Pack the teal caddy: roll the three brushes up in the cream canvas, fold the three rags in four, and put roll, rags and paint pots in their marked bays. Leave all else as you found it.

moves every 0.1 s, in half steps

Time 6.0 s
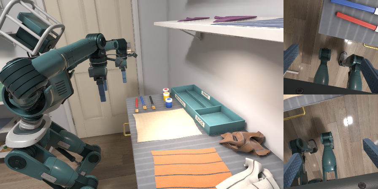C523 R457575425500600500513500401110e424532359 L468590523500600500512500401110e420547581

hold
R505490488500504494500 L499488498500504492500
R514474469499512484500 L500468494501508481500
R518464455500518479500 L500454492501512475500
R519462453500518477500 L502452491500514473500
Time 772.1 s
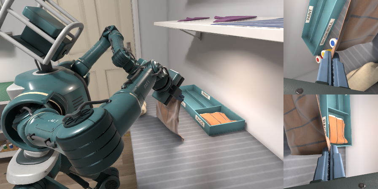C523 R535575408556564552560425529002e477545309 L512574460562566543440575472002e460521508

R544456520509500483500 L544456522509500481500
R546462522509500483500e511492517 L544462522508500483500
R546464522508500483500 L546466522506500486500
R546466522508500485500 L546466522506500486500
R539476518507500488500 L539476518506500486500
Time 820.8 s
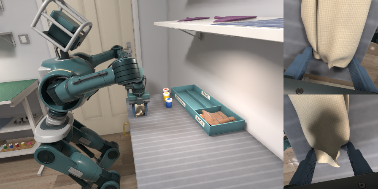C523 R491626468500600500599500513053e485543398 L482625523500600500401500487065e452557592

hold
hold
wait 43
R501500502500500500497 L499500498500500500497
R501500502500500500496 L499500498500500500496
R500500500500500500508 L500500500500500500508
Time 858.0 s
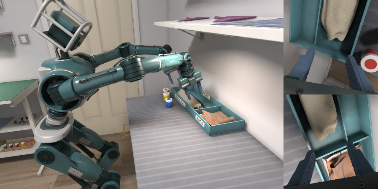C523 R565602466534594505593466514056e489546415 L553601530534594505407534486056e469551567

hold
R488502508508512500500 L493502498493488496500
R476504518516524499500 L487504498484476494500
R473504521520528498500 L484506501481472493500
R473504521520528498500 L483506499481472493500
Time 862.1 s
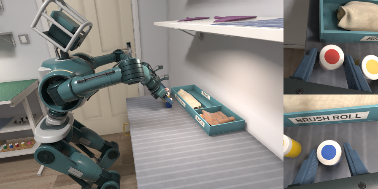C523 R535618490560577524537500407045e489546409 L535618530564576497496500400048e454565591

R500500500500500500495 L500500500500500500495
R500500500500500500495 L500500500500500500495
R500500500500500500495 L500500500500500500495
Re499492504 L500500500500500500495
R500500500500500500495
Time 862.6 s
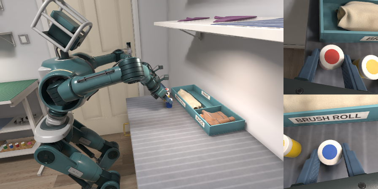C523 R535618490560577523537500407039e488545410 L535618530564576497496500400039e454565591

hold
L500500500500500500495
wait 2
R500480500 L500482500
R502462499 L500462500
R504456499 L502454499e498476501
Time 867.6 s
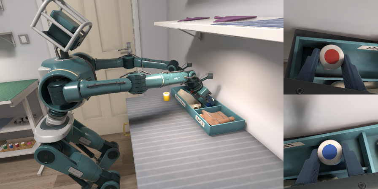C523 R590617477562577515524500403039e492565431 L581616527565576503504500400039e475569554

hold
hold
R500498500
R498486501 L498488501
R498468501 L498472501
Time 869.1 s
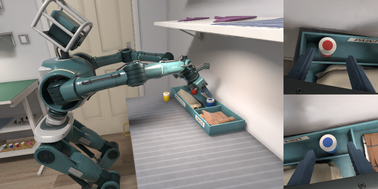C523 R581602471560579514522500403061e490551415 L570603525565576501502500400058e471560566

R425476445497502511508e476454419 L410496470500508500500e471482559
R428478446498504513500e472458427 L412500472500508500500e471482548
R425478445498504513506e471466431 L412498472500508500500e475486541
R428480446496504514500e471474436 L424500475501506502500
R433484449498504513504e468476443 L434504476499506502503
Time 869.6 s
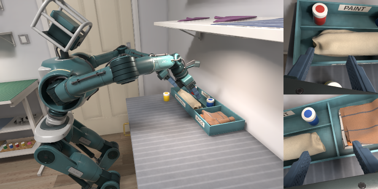C523 R561596456552585510519500402075e483540395 L547603517565576497495501400058e464556578

R435486450498504513500 L439508476
R435486450498504513500 L442510480500504500500
R438488454497506511500 L456522484
R448494459499508511500 L470536490
R470498476 L484526496
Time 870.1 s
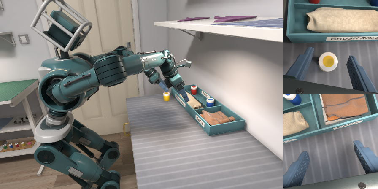C523 R545593445544590506515500401080e474537381 L534607513565576495492500400061e461558582

R489500491499502502500 L496510499
hold
hold
L504522499500500500495
L506542500e503514497
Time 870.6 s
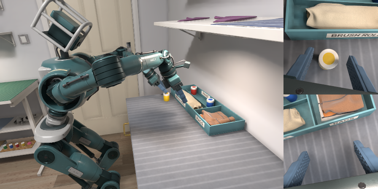C523 R543593443542591505513500401080e474537380 L533611513565576495492500400056e462560582

Re499494502 L504544501
L502530499
L500516500
L500508500
hold
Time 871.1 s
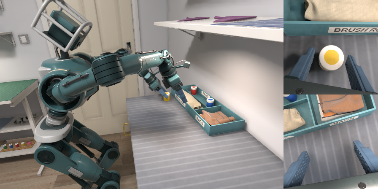C523 R543593443542591505513500401080e474536381 L534618513565576495492500400056e462562581

L500500500501500502495
hold
hold
L500500500500502500495
hold
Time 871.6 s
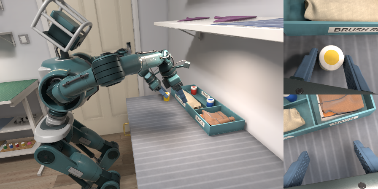C523 R543593443542591505513500401080e474536381 L534618513564577495492500400047e462562581

L498500501500500500495
hold
L500500500500500500495
hold
hold
hold
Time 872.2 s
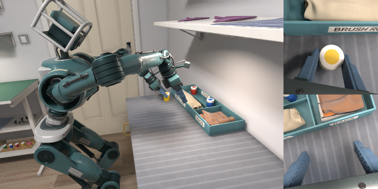C523 R543593443542591505513500401080e474536381 L534618513564577495492500400039e462562581

L500500500500500500495
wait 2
L500480500
L502458499
L506438498
L516430497
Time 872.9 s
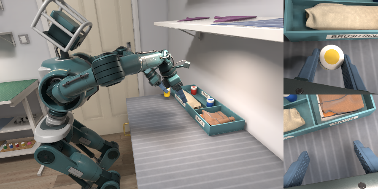C523 R543593443542591505513500401080e474536381 L534610513564577495492500400039e462559581

L540436494499498498500
L563454494500496500500
L573474493500496500500
L575492492
L575500492499498498500e524504455
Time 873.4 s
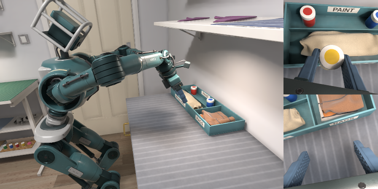C523 R543593443542591505513500401080e474536381 L552599510564577496494500400039e467556572

L575502492e526504448
L575500492e529508441
L575502492e526510438
L577502492500498500500e524512426
L575502492e523516416
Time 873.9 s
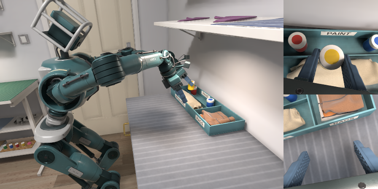C523 R543593443542591505513500401080e474536381 L573599508564577497495500400039e475558555

L567508493
L557514496501500498500
L543524498
L525538499
L511544501
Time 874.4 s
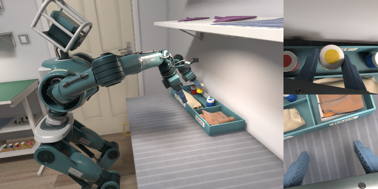C523 R543593443542591505513500401080e474536381 L584606507564577497495500400039e478564534

L504540501
L502534499
L499534498
L500528500
L500518500
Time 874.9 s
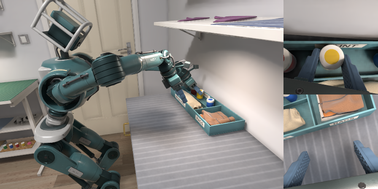C523 R543593443542591505513500401080e474536381 L585615507564576497495500400039e477569532

L500510500
L500510500
L500508500
L500504500
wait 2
L498504501501500502513
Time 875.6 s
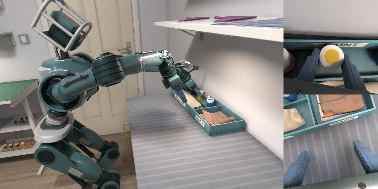C523 R543593443542591505513500401080e474536381 L585616507565576497495500400039e477570531

hold
L500502500
hold
L500496500
L498480501
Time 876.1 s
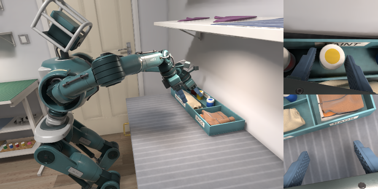C523 R543593443542591505513500401080e474536381 L585616507564577497495500400052e477571531

L496460499
L485438500
L475430499500500500510
L457444504499498504500e497456566
L442464502499496511518e488458564
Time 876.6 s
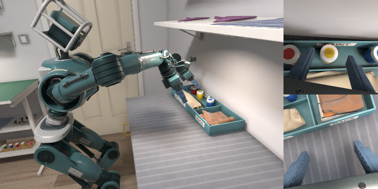C523 R543593443542591505513500401080e474536381 L579602507563577498496500400061e477562544

L436472502500496513500
L434474503500496513510
L434472503500494513500
R500500500500500500516 L432474503500494515516
L426478503500496515500
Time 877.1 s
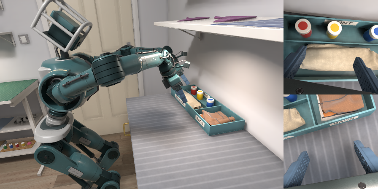C523 R543593443542591505513500401085e474536381 L561594508554584501501500400089e473553557

R500500500500500500525 L416482504500494513521e481476543
L411482503500492513500e476472545
L411484503500494513500e476476540
L413488503500494513500e476480538
L424494504499496511500
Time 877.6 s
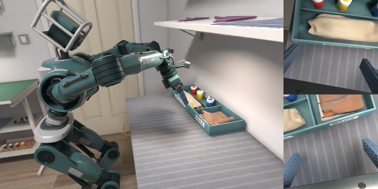C523 R543593443542591505513500401110e474536381 L537590509545589503507500400110e467547569

L454498501498498507500
hold
hold
L500500500501500502500
L500500500
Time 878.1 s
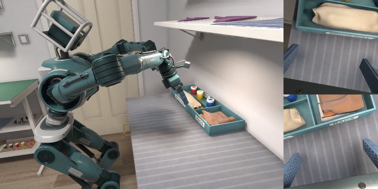C523 R543593443542591505513500401110e474536381 L531589510542591503508500400110e466546571

hold
hold
hold
hold
hold
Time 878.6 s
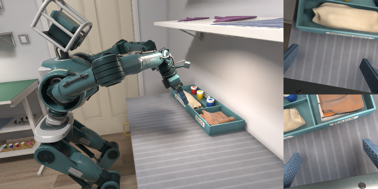C523 R543593443542591505513500401110e474536381 L531589510542591503508500400110e466546571

hold
hold
hold
hold
hold
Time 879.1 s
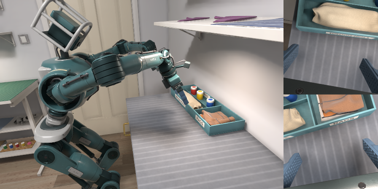C523 R543593443542591505513500401110e474536381 L531589510542591503508500400110e466546571

done
